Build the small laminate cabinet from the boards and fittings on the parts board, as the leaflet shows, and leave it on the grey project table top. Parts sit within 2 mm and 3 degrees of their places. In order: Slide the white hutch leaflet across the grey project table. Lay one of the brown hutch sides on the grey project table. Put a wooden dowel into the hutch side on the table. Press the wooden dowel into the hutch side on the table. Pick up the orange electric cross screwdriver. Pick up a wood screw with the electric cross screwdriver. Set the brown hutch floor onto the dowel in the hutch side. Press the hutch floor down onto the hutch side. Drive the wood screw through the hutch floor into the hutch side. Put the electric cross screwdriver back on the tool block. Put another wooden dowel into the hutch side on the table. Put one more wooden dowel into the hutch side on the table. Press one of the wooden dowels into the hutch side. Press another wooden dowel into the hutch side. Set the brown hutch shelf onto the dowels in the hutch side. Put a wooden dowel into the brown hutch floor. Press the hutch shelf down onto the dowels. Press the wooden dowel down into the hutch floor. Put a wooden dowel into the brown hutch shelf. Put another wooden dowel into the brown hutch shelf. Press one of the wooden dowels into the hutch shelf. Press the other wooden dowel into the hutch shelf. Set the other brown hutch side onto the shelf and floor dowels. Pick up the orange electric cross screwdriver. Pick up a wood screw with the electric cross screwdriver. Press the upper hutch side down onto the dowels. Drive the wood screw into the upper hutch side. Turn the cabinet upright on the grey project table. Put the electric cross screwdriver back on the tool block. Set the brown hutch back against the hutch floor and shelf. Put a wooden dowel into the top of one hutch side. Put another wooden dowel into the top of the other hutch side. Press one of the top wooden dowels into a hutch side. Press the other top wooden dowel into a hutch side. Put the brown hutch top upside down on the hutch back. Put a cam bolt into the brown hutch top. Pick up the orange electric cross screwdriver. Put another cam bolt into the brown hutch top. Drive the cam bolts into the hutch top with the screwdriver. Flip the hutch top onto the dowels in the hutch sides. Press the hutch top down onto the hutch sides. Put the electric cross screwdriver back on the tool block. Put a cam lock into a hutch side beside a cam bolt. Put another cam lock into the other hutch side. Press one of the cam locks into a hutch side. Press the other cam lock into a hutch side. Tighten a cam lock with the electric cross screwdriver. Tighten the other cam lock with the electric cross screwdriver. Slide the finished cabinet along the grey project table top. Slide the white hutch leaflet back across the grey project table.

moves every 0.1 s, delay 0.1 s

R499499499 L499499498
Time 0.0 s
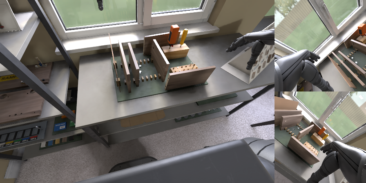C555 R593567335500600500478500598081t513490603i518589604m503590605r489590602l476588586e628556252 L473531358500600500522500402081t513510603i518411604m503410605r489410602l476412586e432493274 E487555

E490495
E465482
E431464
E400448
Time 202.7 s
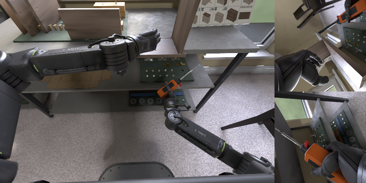C552 R543618355471454584545571554025t513511605i517555606m504543600r489541596l476548590e596612256 L510558359497521598400500497040t513486604i518434606m503434605r490434602l477432592e415551303 E498552

R504514517509500478500
R503514517509500479500
R503513518509501479500
R503514518509501479500
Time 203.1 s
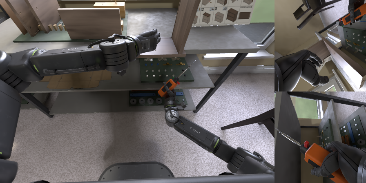C552 R544623361460453579560551561025t513511605i517555606m504543600r489541596l476548590e593613260 L510558359497521598400500497040t513486604i518434606m503434605r490434602l477432592e415551303 E498552

R504513518509501479500
R504513518508500479500
R504513518508500479500
R504513518509500479500
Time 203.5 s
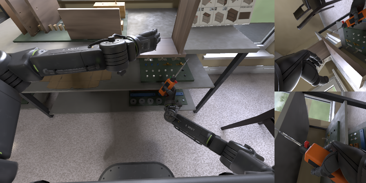C552 R545628367450456574570529565025t513511605i517555606m504543600r489541596l476548590e589613265 L510558359497521598400500497040t513486604i518434606m503434605r490434602l477432592e415551303 E498552

R503513518509501479500
R503511516508501481500
R502509514506501483500
R502506510505500487500
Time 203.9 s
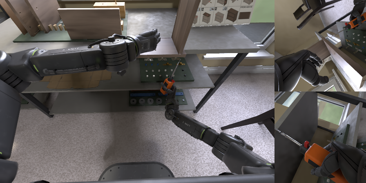C552 R546633373440461570575504566025t513511605i517555606m504543600r489541596l476548590e583612273 L510558359497521598400500497040t513486604i518434606m503434605r490434602l477432592e415551303 E498552

R501504507503500491500
R500502504502500495500
hold
hold
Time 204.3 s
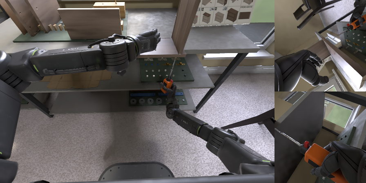C552 R546635375436465568574492566025t513511605i517555606m504543600r489541596l476548590e580611277 L510558359497521598400500497040t513486604i518434606m503434605r490434602l477432592e415551303 E498552

hold
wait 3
R501498500
hold
hold
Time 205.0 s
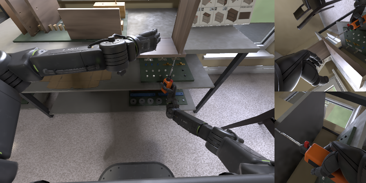C552 R546635376436466568575491566025t513511605i517555606m504543600r489541596l476548590e579611277 L510558359497521598400500497040t513486604i518434606m503434605r490434602l477432592e415551303 E498552

R500499500
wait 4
R499499500500500499500
hold
hold
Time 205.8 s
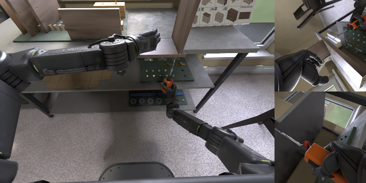C552 R546636376435466568575491566025t513511605i517555606m504543600r489541596l476548590e579611277 L510558359497521598400500497040t513486604i518434606m503434605r490434602l477432592e415551303 E498552

hold
R500498499 L515503483
L530507468
L543510456e539507516
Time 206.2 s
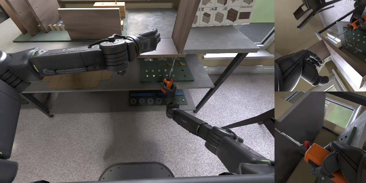C552 R546636376435466568574491566025t513511605i517555606m504543600r489541596l476548590e579611277 L511558358497521598400500497040t513486604i518434606m503434605r490434602l477432592e416551303 E498552

Re498500501 L547511456
L547511467
L547511480
L547513500
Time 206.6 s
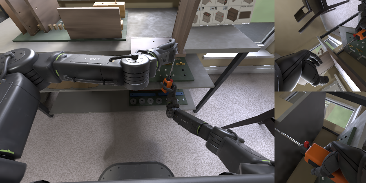C552 R546635376435466568575491566025t513511605i517555606m504543600r489541596l476548590e579611277 L525561345497521598400500497040t513486604i518434606m503434605r490434602l477432592e430553308 E498552

L547512516
L543511526
L537509529
L528507525
